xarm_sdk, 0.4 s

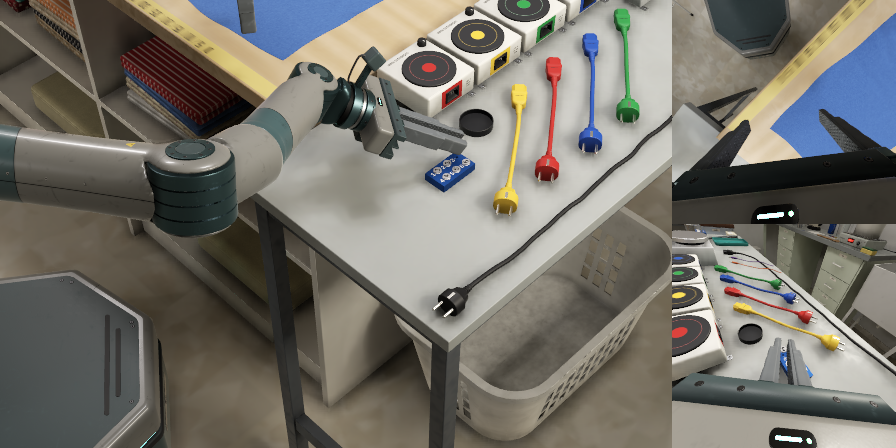R 842 -148 46, 85 2 -53, 2 -100 0, 11. L 550 162 129, 0 0 -100, 0 100 0, 128. Camera 546 -1374 1235, 6 67 -74, 99 -13 -4
right.set_servo_cartesian([842.1, -148.5, 46.4, -179.9, -58.1, 1.1])
right.set_gripper_position(76)
left.set_servo_cartesian([550.1, 161.7, 129.0, 179.9, -0.1, -179.9])
left.set_gripper_position(850)

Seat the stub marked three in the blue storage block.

right.set_servo_cartesian([843.2, -148.8, 35.8, -179.8, -58.1, 1.1])
right.set_gripper_position(3)
left.set_servo_cartesian([550.1, 161.9, 128.9, 179.9, -0.1, -179.9])
